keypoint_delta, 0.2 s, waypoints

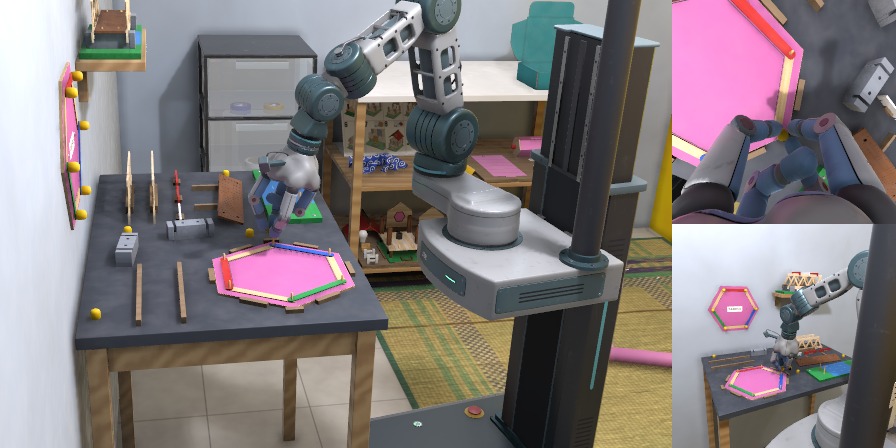R -91 613 1492, -29 96 0, -13 -4 99, 13, tips 0 -18 158, 20 0 158, 0 14 158, 24 0 98. Camera 1442, 2 38 93, 100 -4 0

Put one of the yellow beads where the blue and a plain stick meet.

R500503499499499505500500496t500502499i500500500m500498499r500500500
